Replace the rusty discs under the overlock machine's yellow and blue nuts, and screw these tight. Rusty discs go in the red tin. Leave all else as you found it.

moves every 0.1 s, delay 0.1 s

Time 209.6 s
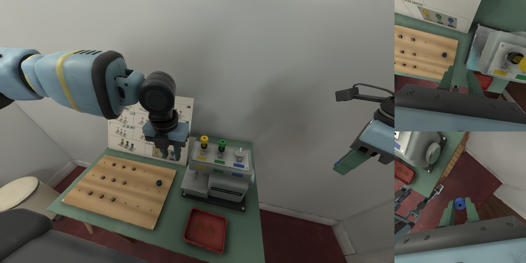C542 R585564294500600501581500558025e635534240 L480584315500600501597500477031e405516302 E513541

L475545498e481520496
L476544498
L479539499
L485530499
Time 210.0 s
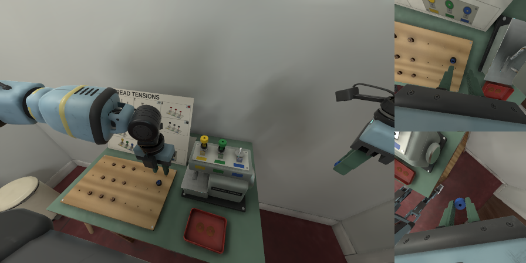C542 R585564294500600500581500558025e635534240 L469604315500600500597500477031e396526301 E513541

L491521500
L496515500
L499512500
L500507500
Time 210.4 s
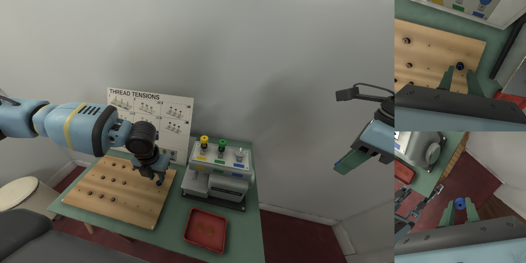C542 R585564294500600500581500558025e635534240 L464614315500600500597500477031e393532300 E513541

hold
hold
hold
hold
L500506500
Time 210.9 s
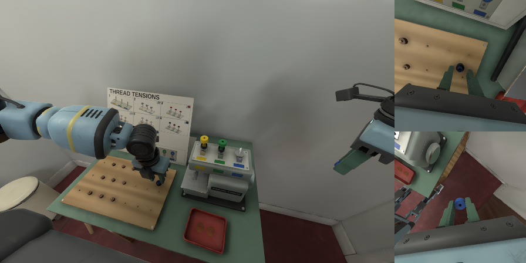C542 R585564294500600500581500558025e635534240 L464616315500600500597500477031e394533300 E513541

L500511499
L500513499e505503503
L500511499
L500506500
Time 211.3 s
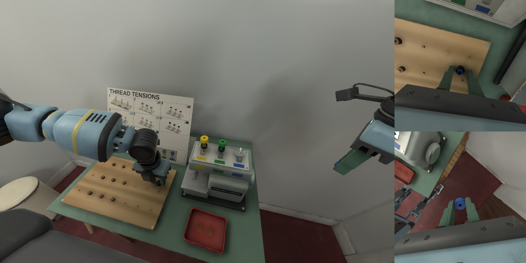C542 R585564294500600500581500558025e635534240 L464621315500600500597500477031e395534301 E513541

hold
hold
L500500500
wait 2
L500500500500500500488
hold
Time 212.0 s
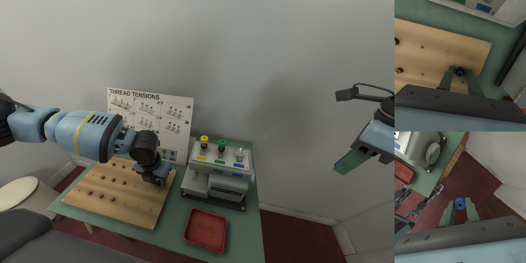C542 R585564294500600500581500558025e635534240 L464622315500600501597500477031e395535301 E513541

hold
hold
L500498500
L500495500
L500493500
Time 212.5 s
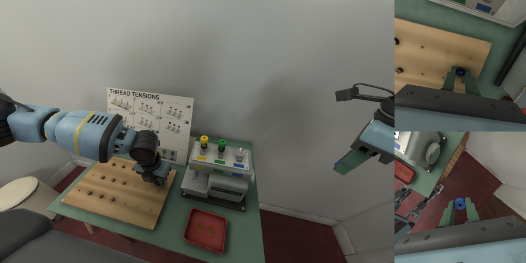C542 R585564294500600500581500558025e635534240 L464622315500600500597500477021e395535301 E513541

L500492500
L500494500
hold
hold
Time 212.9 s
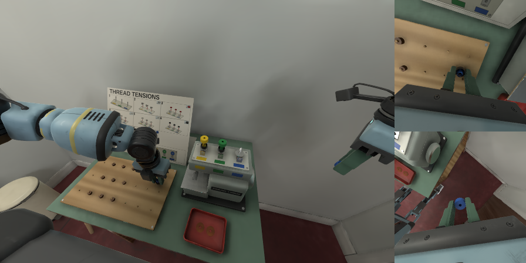C542 R585564294500600500581500558025e635534240 L464619314500600501597500477021e394533301 E513541

hold
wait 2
L505490500
L510480501
L515470501
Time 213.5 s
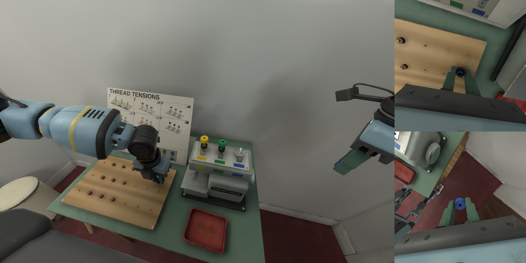C542 R585564294500600500581500558025e635534240 L465616314500600501597500477021e395533301 E513541

L518462501e512480503
L520458501e515476503
L521457502e515476502
L521458501
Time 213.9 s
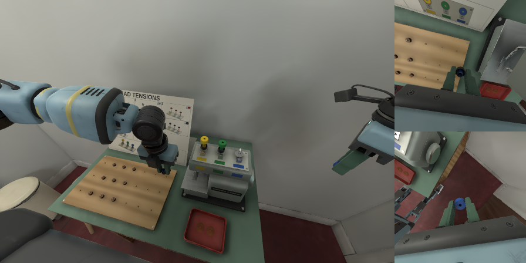C542 R585565294500600500581500558025e635533240 L473600315500600501597500477021e399525302 E513541

L521456501
L523458501
L526461502e523479502
L532465502e529480503
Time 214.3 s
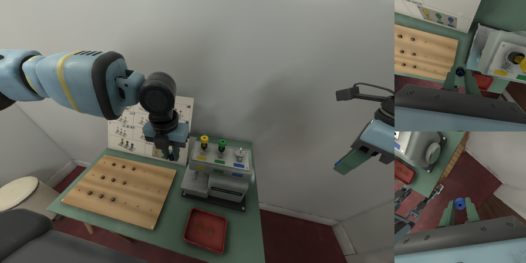C542 R585564294500600500581500558025e635534240 L483580315500600501597500477021e407516303 E513541

L537470502e534483504
L541477502e539488505
L544482502e542490504
L545490502e543494503
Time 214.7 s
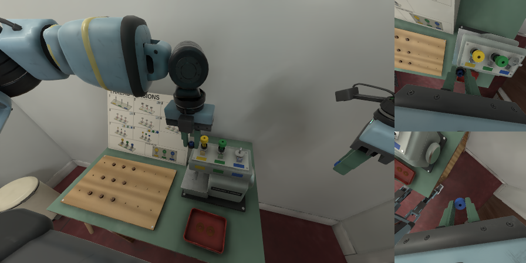C542 R585564294500600500581500558025e635534240 L500568316500600500597500477021e421508305 E513541

L547495503e545498502
L548499503e547502501
L547500502e546503498
L543500502
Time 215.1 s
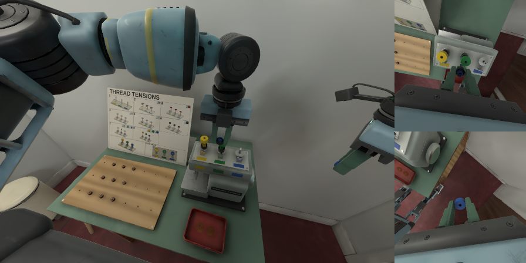C542 R585564294500600500581500558025e634534240 L521566317499600500597500477021e442507306 E513541

L538501502
L526504502
L514509501
L505511501
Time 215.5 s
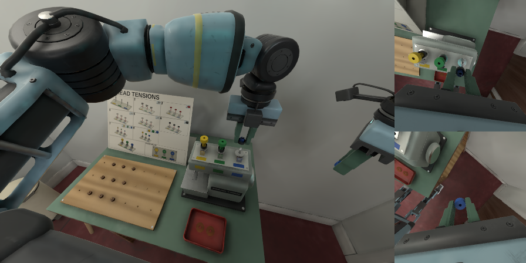C542 R585564294500600500581500558025e634534240 L535567318499600500597501477021e458510304 E513541

L501511500
L500507500
L500503500
hold
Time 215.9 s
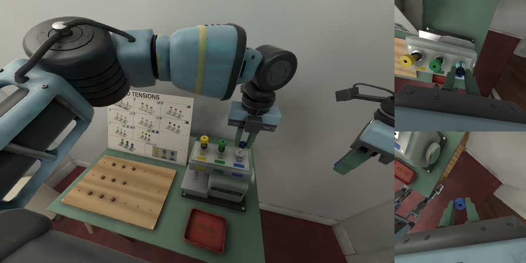C542 R585564294500600500581500558025e634534240 L536570318500600500597500477021e460512305 E513541

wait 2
L500502500
L500505500
L500506500
L500505500
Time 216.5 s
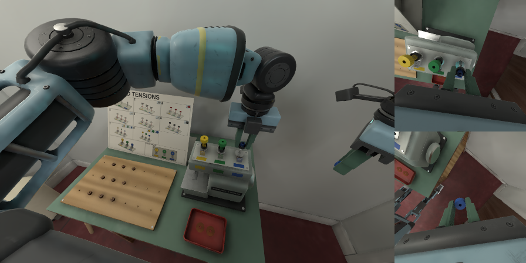C542 R585564294500600500581500558025e635534240 L536572318500600500597500477021e460513305 E513541

L500505500
L500506500e500498499
L500509500
L500510500
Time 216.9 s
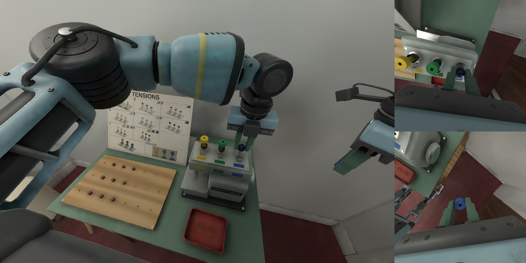C542 R585564294500600500581500558025e635534240 L536574318500600500597500477021e460513305 E513541

L500510500
L500507500
hold
hold
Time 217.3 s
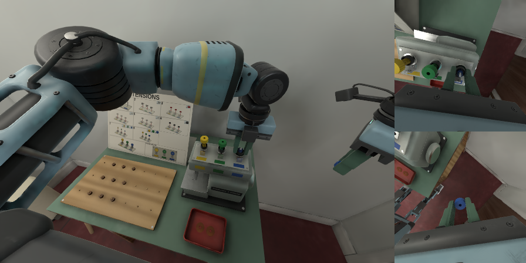C542 R585564294500600500581500558025e635534240 L536578318500600500597500477021e460515306 E513541

hold
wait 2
L500500500500500500510
hold
hold
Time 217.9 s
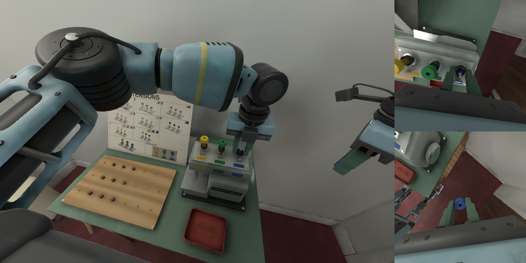C542 R585564294500600500581500558025e635534240 L536578318500600500597500477031e460515306 E513541

hold
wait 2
L500491500
L499481500
L495476501
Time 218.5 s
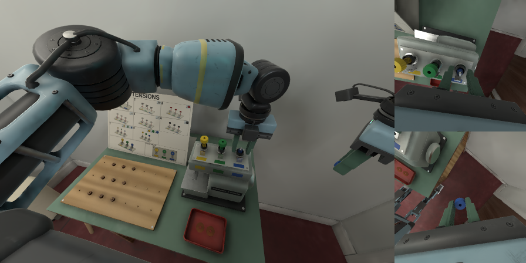C542 R585564294500600500581500558025e634534240 L536576318500600500597500477031e460514305 E513541

R498500501 L489476501
R490500505 L474483502
R480501510 L459492504e458491504
R467502516 L451497505e452492503
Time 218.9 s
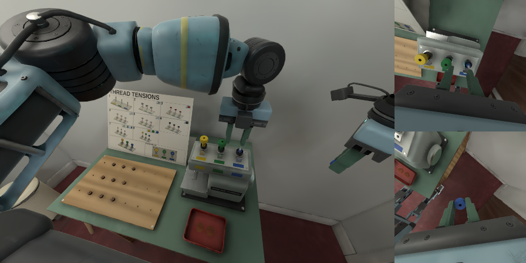C542 R582564296500600501581500558025e633534242 L527567319500600500597500477031e453510306 E513541

R458502521 L449498504e451495501
R453502523 L449497504e451498499
R451502524 L450497504e451500496
R452502524 L450497504e453502494
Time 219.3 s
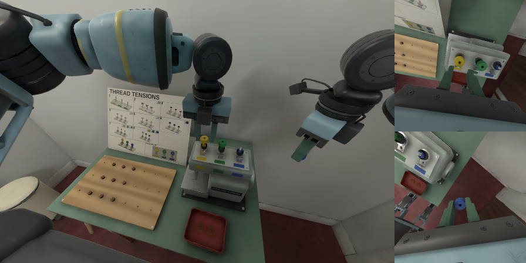C542 R564565305500600500581500558025e623532256 L505566320500600501597500477031e432507306 E513541

R452502523 L449497504e453503491
R454502522 L450497504e454504488
R458503520 L450498504e455506486
R469504515 L450497505e457508484
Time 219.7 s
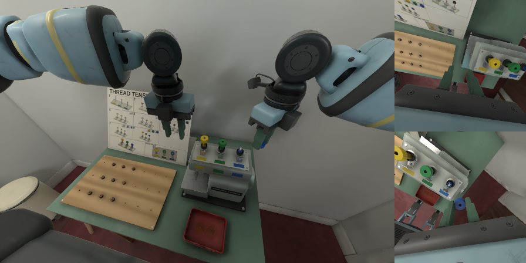C542 R543566315500600500581500558025e607530271 L483564322500600501597500477031e411508302 E513541

R481506510 L450497505e458509482
R492510505 L452498504e462510481
R497511501 L456497503e466511481
R500508499 L466498502e476509485
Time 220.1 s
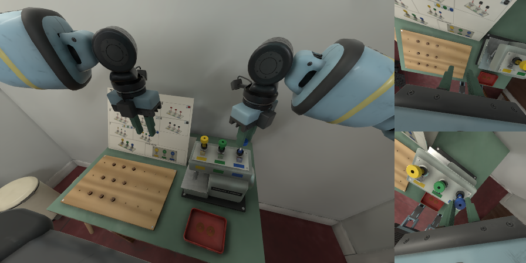C542 R536570318500600501581499558025e598531276 L461564324500600501597500477031e392513294 E513541

L477498502e484505489
L489500501e493502495
L497500501
hold
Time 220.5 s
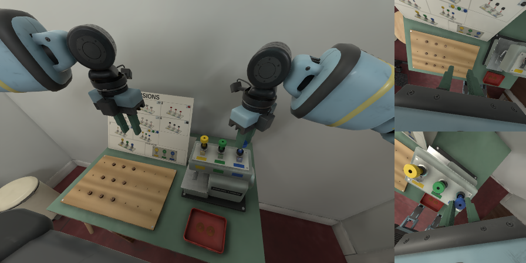C542 R536570318500600501581499558025e598532276 L452563325500600501597500477031e384516289 E513541

hold
hold
R500502501
R499505501
R499506500499500500500
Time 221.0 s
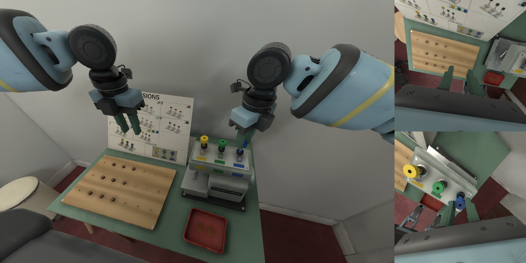C542 R536571318500600501581499558025e598532276 L452563325500600501597500477031e384515289 E513541

R500505500
R500504500
R500503500
hold
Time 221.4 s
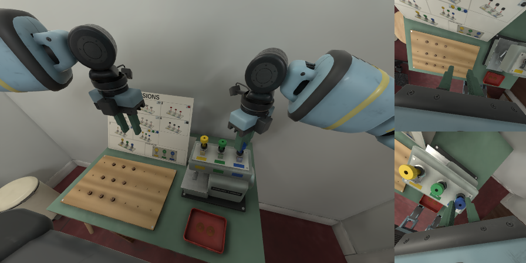C542 R536573318500600500581500558025e598533276 L452563325500600501597500477031e385515289 E513541

hold
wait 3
R500501501500522500500
R500501501500544500500e501497499
R500501501500551500500
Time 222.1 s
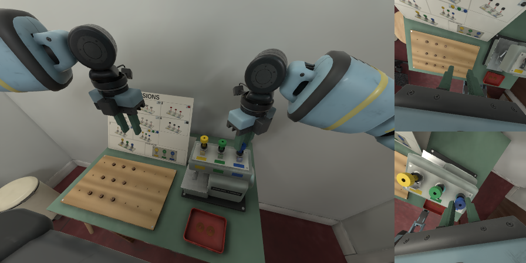C542 R536573318500600500592500538025e598533276 L452563325500600501597500477031e385515289 E513541

R500501500500551500500
R500501500500552500500e501496499
R500501500500552500500
R500501500500552500500
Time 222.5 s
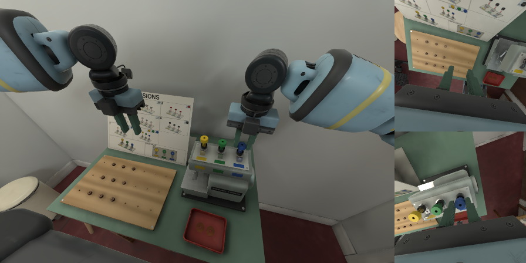C542 R536573318500600500592500461025e598532276 L452563325500600500597500477031e384515289 E513541

R500501500500552500500e501497499 L500500500
R500501500500552500500
R500501500500553500500e502495498
R500501500500552500500
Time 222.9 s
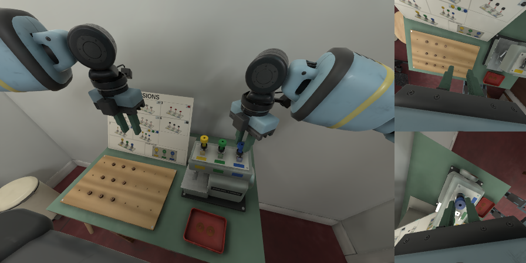C542 R536573318500600500537500407025e599530275 L452563325500600501597500477031e384515289 E513541

R500501500500552500500
R500501500500552500500e500494499
R500501500500552500500
R500502500500552500500
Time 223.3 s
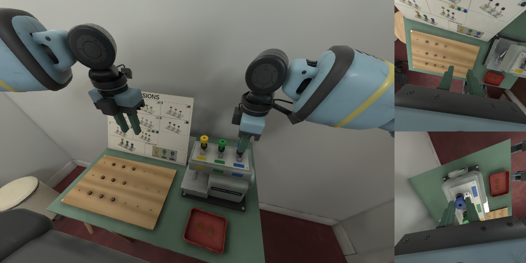C542 R536573318500600500459500409025e599528275 L452563325500600501597500477031e384515289 E513541

R500502500500552500500
R500502500500552500500e500495500
R499502500500552500500
R499502500500552500500e500493498
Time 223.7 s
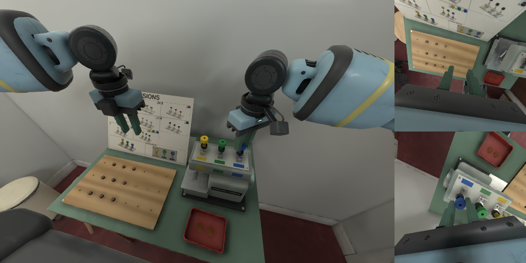C542 R536574318500600500406500465025e599527275 L452563325500600501597500477031e385516289 E513541

R499502500500552500500
R499502500500552500500
R499502500500552501500e501495498
R499502500500552500500
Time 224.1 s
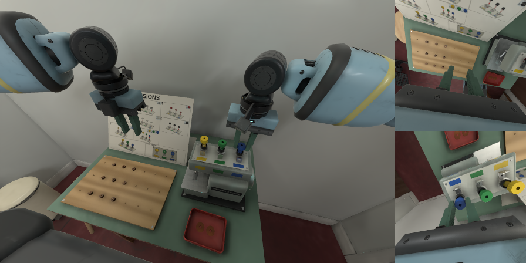C542 R536574318500600500409500542025e598524275 L452564325500600501597500477031e384516289 E513541

R499502500500552500500
R499502500500552500500e500494498
R499502500500552500500
R499502500500552501500
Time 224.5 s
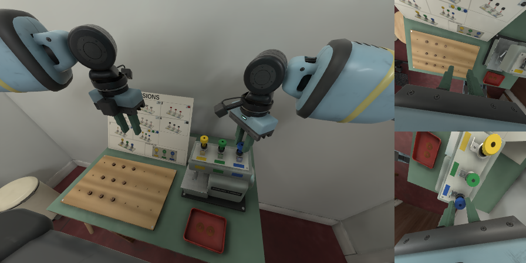C542 R536573318501600500467500594025e598521274 L452563325500600500597500477031e384515289 E513541

R499502501500548501500e499492498
R499502500500530500500
hold
R499502500500501500500
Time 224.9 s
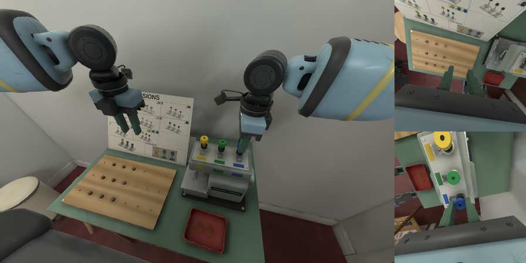C542 R536574319500600500523500597025e598518273 L452563325500600501597500477031e384515289 E513541

hold
hold
R500500500500500500500
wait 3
R499501500500488500510
R499502500500475500508
